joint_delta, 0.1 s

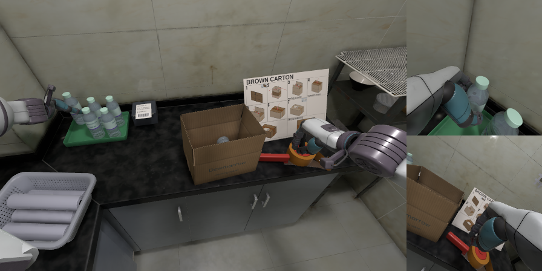R joints 72 57 -69 122 37 -49 43, 666 -120 208, 24 13 -96, 83 48 27, 0, tips 20 51 152, 30 65 155, 6 65 154. L joints 83 89 -99 83 19 -26 150, 630 855 127, 67 -12 -73, -16 -99 1, 49, tips 21 -22 153, 30 -92 154, 6 -92 155. Torso joints 526. Base. Head 20 46. Camera 157 29 702, 65 24 -72, 35 -94 0

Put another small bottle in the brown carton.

R499500500500500500500500t501502499i500498499m500500500 L522541541549590479368485t502485498i500510498m500506499 B500500500
